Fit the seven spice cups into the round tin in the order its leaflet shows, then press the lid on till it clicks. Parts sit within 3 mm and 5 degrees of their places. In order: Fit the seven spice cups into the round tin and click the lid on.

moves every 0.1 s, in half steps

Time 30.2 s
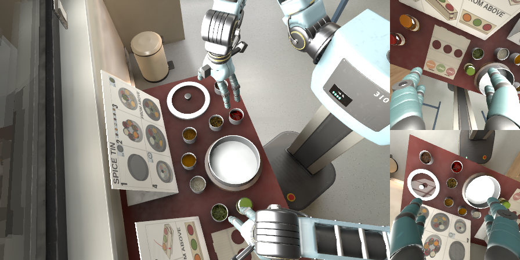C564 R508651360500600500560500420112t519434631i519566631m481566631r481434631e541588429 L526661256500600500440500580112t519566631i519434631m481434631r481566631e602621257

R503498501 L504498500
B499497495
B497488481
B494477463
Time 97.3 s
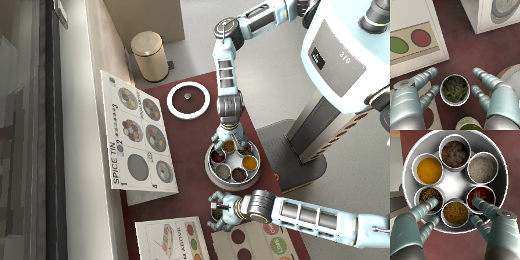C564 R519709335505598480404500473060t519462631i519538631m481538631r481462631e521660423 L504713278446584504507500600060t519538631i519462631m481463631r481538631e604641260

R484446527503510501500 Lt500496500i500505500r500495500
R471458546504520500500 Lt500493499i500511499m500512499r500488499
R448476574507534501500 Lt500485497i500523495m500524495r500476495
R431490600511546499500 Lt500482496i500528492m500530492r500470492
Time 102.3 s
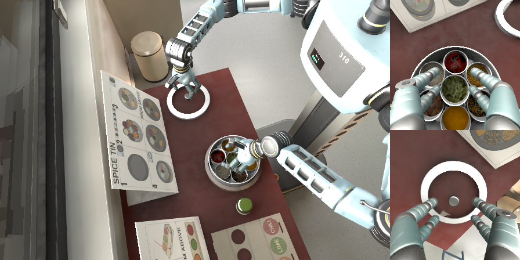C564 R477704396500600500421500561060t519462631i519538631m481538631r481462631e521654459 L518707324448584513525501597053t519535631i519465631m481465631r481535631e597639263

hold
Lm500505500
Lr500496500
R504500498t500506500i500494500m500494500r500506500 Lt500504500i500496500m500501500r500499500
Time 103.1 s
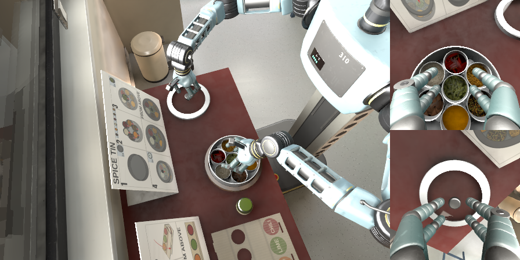C564 R478708396500600500421500562033t519476631i519525631m481526631r481474631e521655459 L519707324448584513525500597060t519538631i519462631m481464631r481536631e597639263

R504562500t500508498i500488497m500488497r500512497 Lm500497500r500502500
R503550501t500504500i500496500m500496500r500503500
R502528499t500501500i500498500m500497500r500502500 Lr500502500
Rt500511497i500484495m500484494r500516495
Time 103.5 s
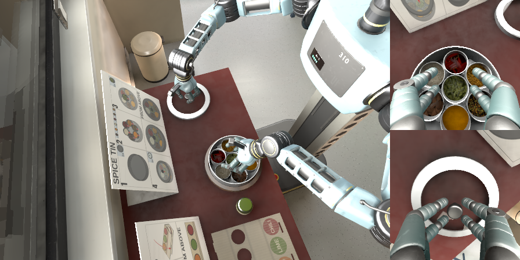C564 R478716396500600500421500562023t519480631i519519630m481519630r481480630e522658459 L518707324448584513525500597060t519538631i519462631m481462631r481537631e597639263

R503504501t500500501i500500501m500500501r500501501
R503500501t500507498i500490497m500490497r500510497
Rt500495502i500507503m500508503r500493503
Rm500506502
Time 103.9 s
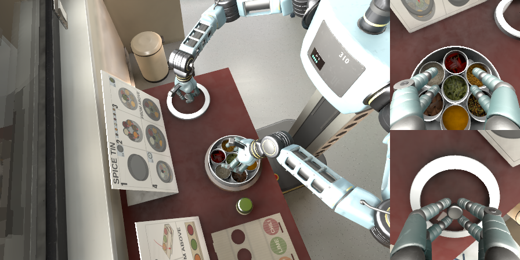C564 R478717396500600500421500562013t519484630i519513629m481514630r481486629e522659459 L519707324448584513525500597060t519538631i519462631m481462631r481538631e597639263

Rt500501501i500500502m500500502r500500502 L502494499
R503498501m500497501r500503501 L502484499502500499500
L503464497
Rt500504500i500496500m500495500r500505500 L506438489
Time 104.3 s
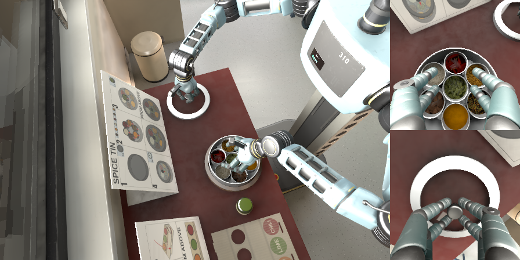C564 R478717396500600500421500562010t519486631i519513631m481514631r481486631e522659459 L519704323448584514525500597060t519538631i519462631m481462631r481538631e598639262

Rt500504500i500496500m500495500r500505500 L513420470501500502500e543462484
Ri500496500m500495500r500505500 L523412443e570466479
R503498501t500504500i500495500m500500499r500499500 L534422412e599474477
Rt500504500i500495500m500501499 L545442383501500502500
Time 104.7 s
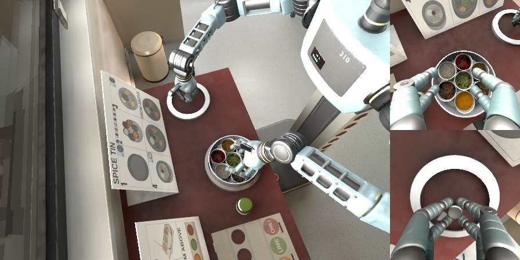C564 R478717396500600500421500562004t519490631i519510631m481511631r481488632e522658459 L522691314447584514525500597060t519538631i519462631m481462631r481538631e608633259

Rt500505500i500495499r500499499 L553466361
Rt500505500i500494500 L559482350501500502500
Rt500505498i500491496m500493498r500509497 L558494353501500502500
Rt500515491i500475485m500476488r500525487 L554498363
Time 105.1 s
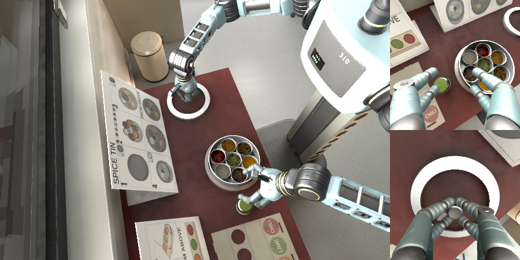C564 R478716396500600500421500562000t519493632i519508632m481512631r481488631e522659459 L529688293446583515525499597060t519538631i519462631m481462631r481538631e630636257

Rt500524483i500463471m500463475r500537474 L543500388499500503500
Rt499521487i500467476m500469479r500532479 L531500420
Rt499517490i500470479m500476484r500527483 L521500451
Ri500470480m500477485r500526484 L511500475
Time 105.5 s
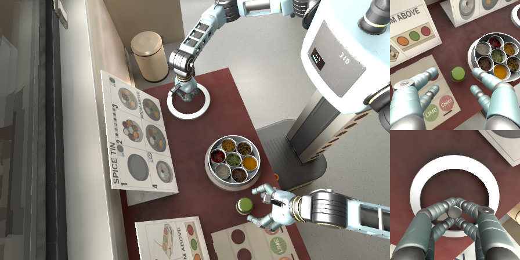C564 R478717396500600500421500562000t519496629i519506631m481504628r481494629e522659459 L535688278445582515525499597060t519538631i519462631m481462631r481538631e641639259

R501498502
R501496502
R503482497 L503498501500500500500
R508462490 L503498501
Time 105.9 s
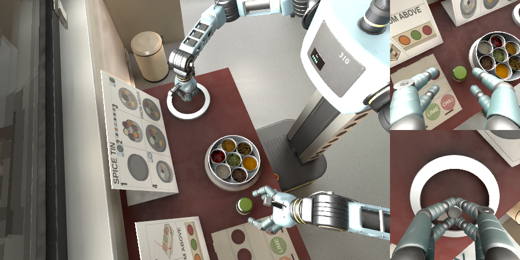C564 R478715396500600500421500562000t519496629i519506631m481504628r481494629e522659459 L535688277445582515525500597060t519538631i519462631m481462631r481538631e642639259

R521434468
R539406440
R558396410499500498500t499519488i500466475m500473481r500530479
R577404379t499522486i500463471m500470477r500533476
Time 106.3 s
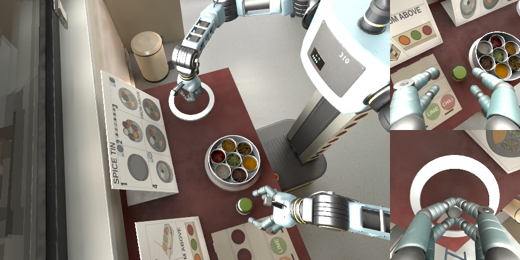C564 R482704388500600500421500562000t519496629i519506631m481504628r481494629e520655455 L536688277445582515525500597060t519538631i519462631m481462631r481538631e642639259

R588428361t499524484i500461467m500467474r500536472
R595454351
R597476348r500535472
R597490348
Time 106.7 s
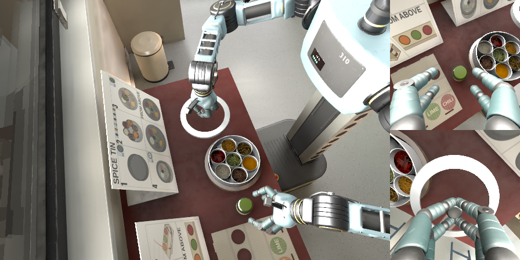C564 R498695362501600500421500562000t520496629i519506631m481504628r481494629e517653437 L536688277445582515525500597060t519538631i519462631m481462631r481538631e642639259

R597496348
R597498348
R594498356
R586500366
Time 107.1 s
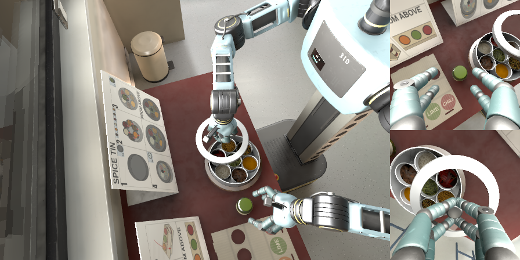C564 R511694340501600501421500562000t520496629i519506631m481504628r481494629e520651415 L536688277445582515525500597060t519538631i519462631m481462631r481538631e642639259

R571506391
R554516420
R533518452
hold
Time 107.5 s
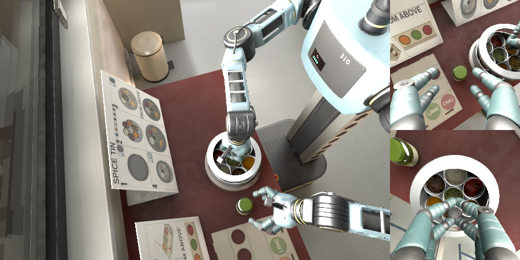C564 R521697324501600501421500562000t520496629i519506631m481504628r481494629e527650400 L536688276445582515525499597060t519538631i519462631m481462631r481538631e642639259

R506506493
hold
hold
hold
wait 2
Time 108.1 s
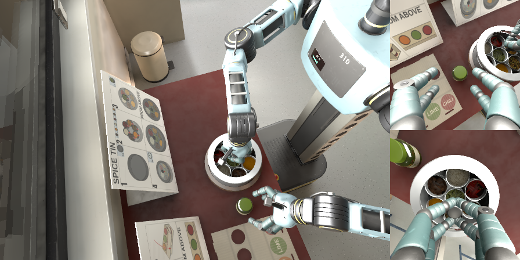C564 R522697323501600500421501562000t520496629i519506631m481504628r481494629e528650399 L536688277445582515525499597060t519538631i519462631m481462631r481538631e642639259

R500496504 L500498504
R501496506
hold
R500498504 L502498504
hold
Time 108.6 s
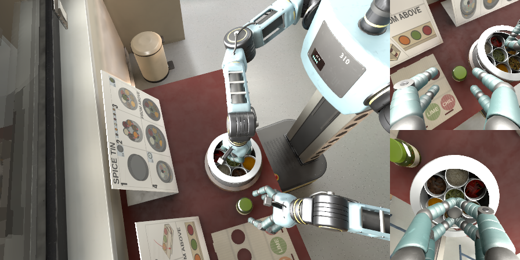C564 R521697323501600500421501562000t520496629i519506631m481504628r481494629e527650400 L535688277445582515525499597060t519538631i519462631m481462631r481538631e642639259

hold
L502498504
hold
R504502505501500502500
R504506505
R504510505
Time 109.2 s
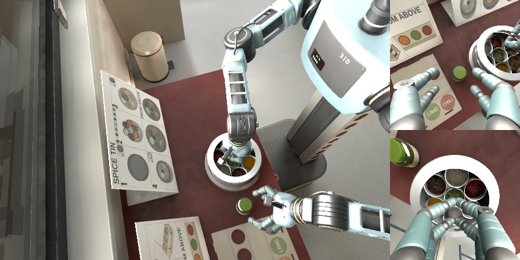C564 R521697323500600500421500562000t520496629i519506631m481504628r481494629e527651400 L535688277445582515525499597060t519538631i519462631m481462631r481538631e642639259

R503512503
R502512504
R502514504
R502514504
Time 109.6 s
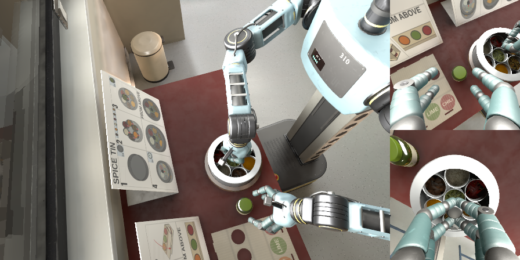C564 R522700323500600500421500562000t520496629i519506631m481504628r481494629e528652400 L535688277445582515525499597060t519538631i519462631m481462631r481538631e642639259

R502514504
R502512504
R501512502
R501512502
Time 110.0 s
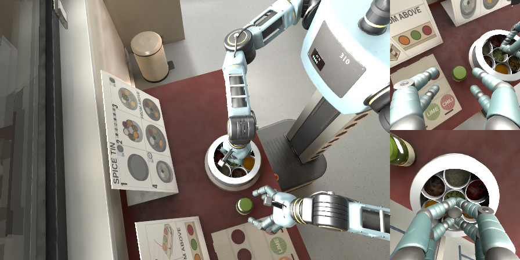C564 R522702324500600500421500562000t520496629i519506631m481504628r481494629e528653400 L535688277445582515525499597060t519538631i519462631m481462631r481538631e642639259

R501514502
R502514504
R502518504
R502522504
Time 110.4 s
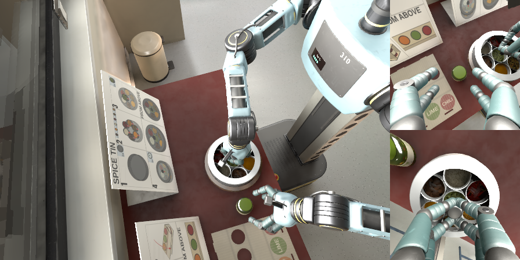C564 R522703323500600500421500562000t520496629i519506631m481504628r481494629e528653400 L536688277445582515525500597060t519538631i519462631m481462631r481538631e642639259

hold
hold
hold
R502514504t499521486i500463470m500470476r500533475
R502508504t499509494i500478485m500484489r500519488
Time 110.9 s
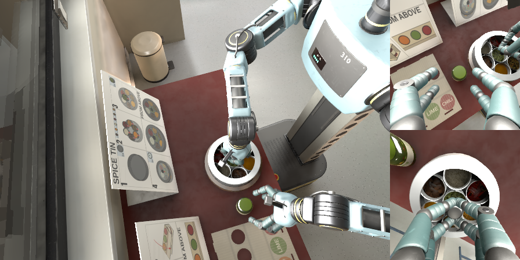C564 R522704323500600500421500562000t520496629i519506631m481504628r481494629e528653400 L536688277445582515525500597060t519538631i519462631m481462631r481538631e641639259

R502504504t499489501i500504498m500507501r500495500
R502500504t499480502i500518500m500520503r500482502
R502498504t499480503i500521501m500521504r500480503
Rt499483502i500521501m500521503r500479503
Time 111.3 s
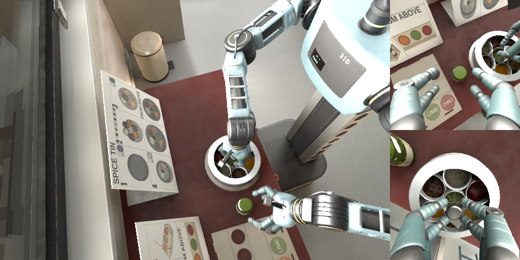C564 R522704323500600500421500562026t519478631i519521631m481520631r481480631e528653400 L535688277445582515525499597060t519538631i519462631m481462631r481538631e642639259

Rt500494501i500509501m500509501r500490501
R502496504t500499500i500502500m500502500r500498500
Rt500502500i500498500r500502500
Ri500498500
Rr500502500
Rm500499500
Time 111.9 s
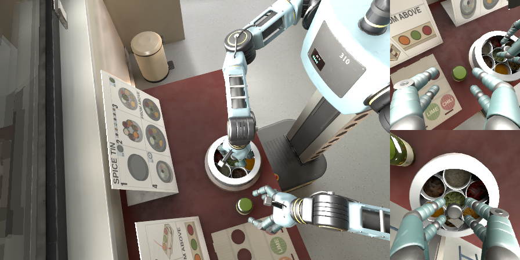C564 R522704323500600500421500562033t519476631i519525631m481525631r481476631e528653400 L535688277445582515525499597060t519538631i519462631m481462631r481538631e642639259

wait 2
R502490504e505502496
R502478504
R500456509498500501500
R495434522495500504500
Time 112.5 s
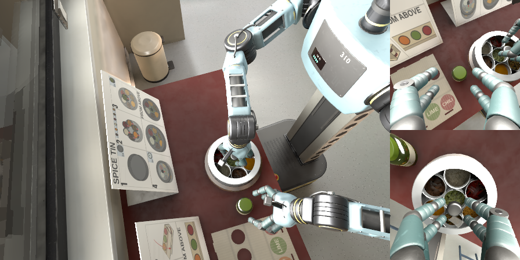C564 R522701324500600500421500562033t519476631i519525631m481524631r481476631e528653400 L535688277445582515525499597060t519538631i519462631m481462631r481538631e642638259

R488408545492500506500
R477390570487500510500
R471390595482500515500e445458606
R467402610481500515500e449464624
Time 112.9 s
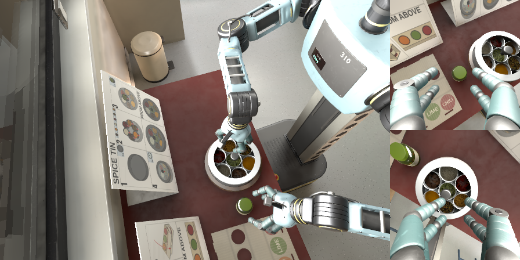C564 R519685332494600493421500562033t519476631i519525631m481524631r481476631e521648411 L535688277445582515525499597060t519538631i519462631m481462631r481538631e642638259

R471428604482500515500e462476619
R477452585487500510500e477488594
R486474555492500506500
hold
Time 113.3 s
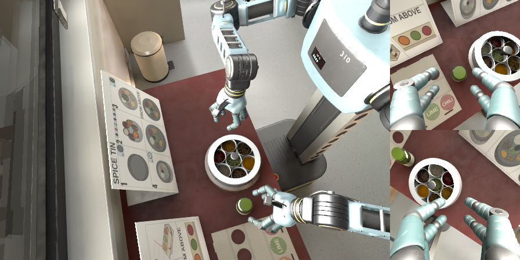C564 R514676345487598484421500562033t519476631i519525631m481524631r481476631e516645428 L535688277445582515525500597060t519538631i519462631m481462631r481538631e642638259

R497496512
hold
hold
hold
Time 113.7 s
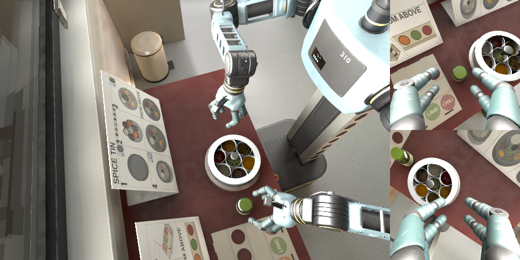C564 R514675347487598484421500562033t519476631i519525631m481524631r481476631e516645429 L535688277445582515525499597060t519538631i519462631m481462631r481538631e642638259

hold
hold
hold
hold
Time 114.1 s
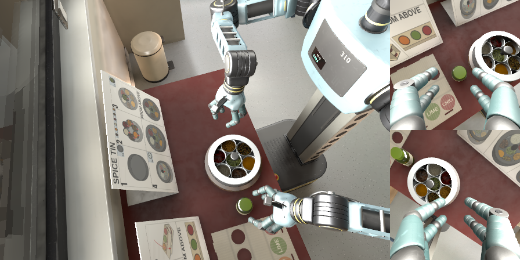C564 R514675347487598484421500562033t519476631i519525631m481524631r481476631e516645429 L535688277445582515525499597060t519538631i519462631m481462631r481538631e642638259

hold
hold
